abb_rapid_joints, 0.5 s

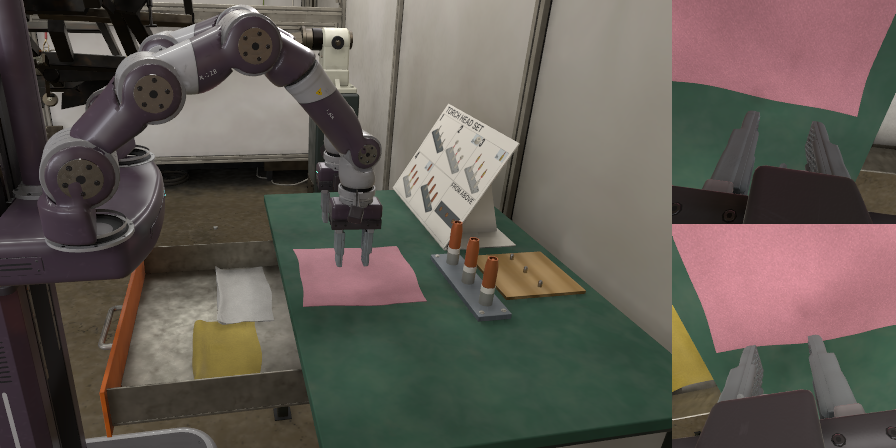R joints -11 44 11 85 0 41 -76, 515 -105 909, -1 0 -100, 100 -7 -1, 42. L joints -11 44 12 81 -1 43 -82, 527 102 911, -1 1 -100, -100 5 1, 42. Torso joints 717. Base. Camera 269 -1034 1414, 20 89 -41, 98 -21 4
T_ROB_R: MoveAbsJ [-10.7,43.5,11.1,85.1,0.1,40.7,-75.7], vmax, fine, tool0;
T_ROB_R: g_MoveTo 41.7;
T_ROB_L: MoveAbsJ [-10.6,44.3,12.3,80.8,-0.7,42.7,-82.0], vmax, fine, tool0;
T_ROB_L: g_MoveTo 42.2;
Set_torso [717.2];
Set_base [0.0,0.0,0.0];

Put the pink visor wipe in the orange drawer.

T_ROB_R: MoveAbsJ [-10.7,43.2,11.2,85.4,0.1,40.5,-75.6], vmax, fine, tool0;
T_ROB_L: MoveAbsJ [-10.7,44.0,12.5,81.1,-0.7,42.5,-81.9], vmax, fine, tool0;
Set_base [29.8,-18.6,0.0];
